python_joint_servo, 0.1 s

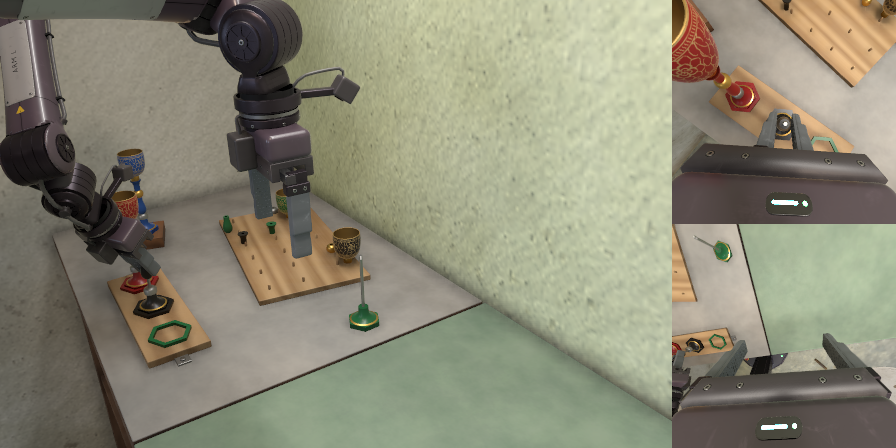R joints 147 27 -144 87 -75 49 132, 527 -264 1111, 0 0 -100, 0 -100 0, 110. L joints 129 4 -128 128 -68 -3 59, 408 119 916, 42 30 -86, 57 -82 0, 20. Torso joints 687. Base. Camera 320 -886 1406, 37 83 -42, 90 -43 -6
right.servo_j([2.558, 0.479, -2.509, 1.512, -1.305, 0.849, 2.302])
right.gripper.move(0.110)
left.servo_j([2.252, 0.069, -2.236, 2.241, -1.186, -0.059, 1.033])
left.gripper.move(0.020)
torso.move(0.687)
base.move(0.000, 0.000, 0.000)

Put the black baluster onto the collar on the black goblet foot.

right.servo_j([2.559, 0.481, -2.508, 1.515, -1.304, 0.847, 2.304])
left.servo_j([2.205, 0.039, -2.267, 2.225, -1.170, -0.108, 1.054])
left.gripper.move(0.014)
